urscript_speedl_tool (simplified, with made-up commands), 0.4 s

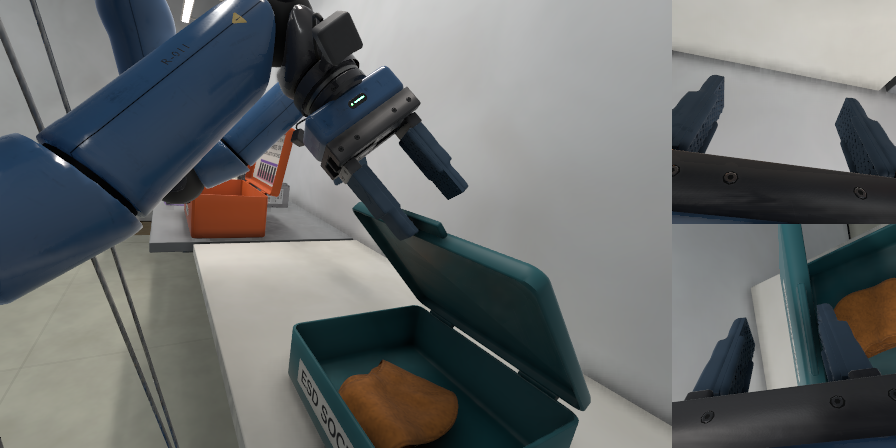R 88 39 291, 72 66 -22, -69 63 -36, 54. L 41 65 699, 40 89 23, -49 -1 87, 94. Base. Camera 286, 3 23 97, 99 -13 0

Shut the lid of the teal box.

right: speedl(in_tool([-0.037, 0.206, 0.056, 0.00, 0.00, -0.02]), a=5)
right: rq_move(90)
left: speedl(in_tool([0.000, 0.000, 0.000, 0.00, 0.00, 0.00]), a=5)
left: rq_move(0)
set_base([0.000, 0.000, 0.000])
